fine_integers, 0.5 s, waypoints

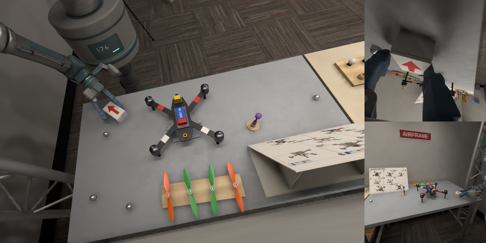R 411 -79 31, 65 34 -68, -45 89 0, 73. Base. Camera 968 73 684, -45 10 -89, 45 89 -12
41078,-7940,3146,-5408,22673,2422,7311,0,0,0

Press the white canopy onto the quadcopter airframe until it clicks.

41115,-7933,3121,-5352,22693,2420,1989,-5,-19,-1
